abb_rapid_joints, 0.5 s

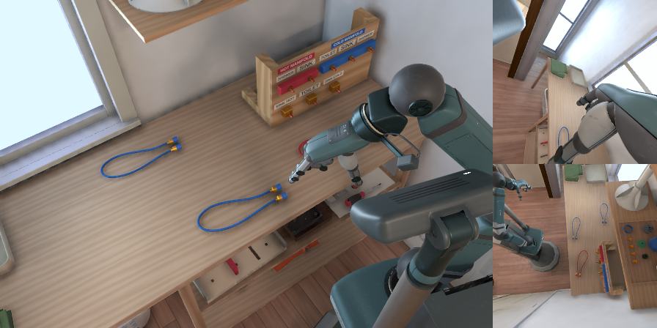R joints -69 -18 64 97 0, 143 261 620, 0 0 -100, 36 93 0, 72, tips 15 -12 123, 16 105 124, 6 44 74. Torso joints 537. Base. Camera -271 494 1273, 60 -13 -79, -28 -96 -5
MoveAbsJ [-69.0,-17.8,63.7,97.0,0.2], vmax, fine, tool0;
g_MoveTo 71.9;
Set_thumb [15.1,-12.3,123.0];
Set_index [15.6,105.5,123.8];
Set_middle [6.2,43.6,74.5];
Set_torso [536.6];
Set_base [0.0,0.0,0.0];

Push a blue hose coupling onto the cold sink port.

MoveAbsJ [-69.5,-17.7,63.6,97.1,0.6], vmax, fine, tool0;
g_MoveTo 71.5;
Set_thumb [15.0,-12.0,123.1];
Set_index [15.7,105.6,124.2];
Set_middle [6.2,43.6,74.4];
Set_base [115.1,13.7,14.0];
